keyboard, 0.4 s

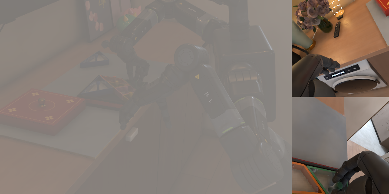R -13 774 1823, 2 100 5, 62 -5 78, 9, tips 15 33 124, 24 57 126, 6 58 125, -10 43 56, -22 42 51. L 25 595 1119, 0 100 0, 100 0 -6, 96, tips 15 12 123, 21 -106 124, 4 -106 125, -13 -107 122, -28 -104 102. Base. Camera 837, 2 42 91, 100 -4 0

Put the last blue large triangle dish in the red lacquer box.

R> a6 r26 w10 q2 z18 thumb 0 -7 0 index 0 11 0 middle 0 9 0 ring 0 -2 8 little 0 -1 4
